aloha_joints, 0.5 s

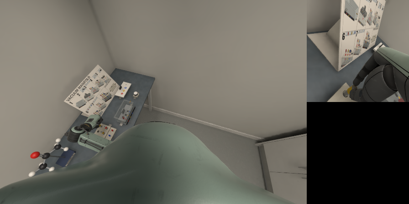R joints -75 13 93 -37 -90 65, 336 479 944, 6 1 -100, 100 8 6, 2, tips 19 39 149, 22 67 150, 8 52 80, -14 49 71. Torso joints 784. Base. Camera 98 6 1749, 52 5 -86, 9 -100 0
[-1.305, 0.219, 1.626, -0.652, -1.563, 1.136, 0.02, 0.019, 0.039, 0.149, 0.022, 0.067, 0.150, 0.008, 0.052, 0.080, -0.014, 0.049, 0.071, 0.784, 0.000, 0.000, 0.000]

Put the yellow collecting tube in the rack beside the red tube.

[-1.267, 0.229, 1.826, -0.647, -1.704, 0.979, 0.00, 0.021, 0.052, 0.145, 0.024, 0.054, 0.146, 0.008, 0.054, 0.076, -0.014, 0.050, 0.068, 0.784, 0.000, 0.000, 0.000]
